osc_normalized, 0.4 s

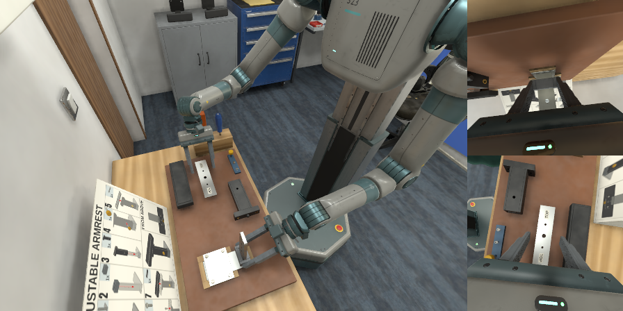R 561 -224 92, 10 34 -93, 96 -27 0, 78. L 617 145 52, 83 -24 -51, 27 96 -1, 57. Base. Camera 782 343 809, -37 -56 -74, -83 56 -1

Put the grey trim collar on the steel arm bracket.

[0.000, 0.000, 0.000, 0.000, 0.000, 0.000, -0.22, 0.000, -0.001, -0.037, 0.000, 0.000, 0.000, 0.26, 0.000, 0.000, 0.000]
